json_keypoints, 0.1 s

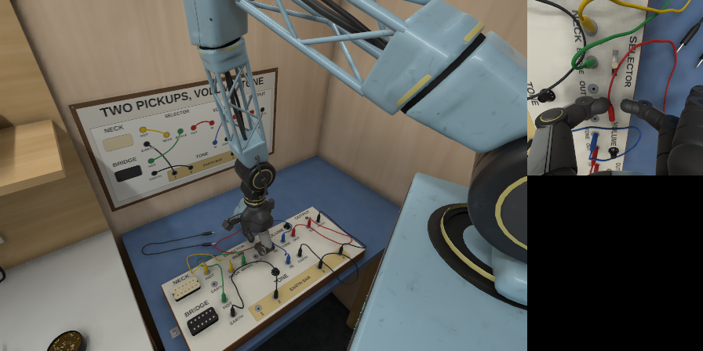R 510 -128 47, 0 0 -100, 93 -36 0, 16, tips 0 -21 158, 30 122 159, 0 18 160, -30 122 160. Base. Camera 182 341 724, 44 -68 -59, -84 -55 2
{"arm": {"points": [509.8, -128.2, 166.5, 492.9, -121.2, 46.6, 526.9, -134.3, 46.5], "thumb": [0.0, -21.2, 158.1], "index": [30.3, 122.4, 159.1], "middle": [0.0, 18.5, 160.4], "ring": [-30.3, 121.8, 159.5]}, "base": [0.0, 0.0, 0.000]}

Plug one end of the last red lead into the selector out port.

{"arm": {"points": [509.9, -128.2, 164.3, 492.8, -121.1, 44.3, 527.1, -134.3, 44.2], "thumb": [0.0, -21.4, 158.2], "index": [30.3, 124.6, 156.8], "middle": [0.0, 18.1, 160.4], "ring": [-30.3, 124.1, 157.0]}}
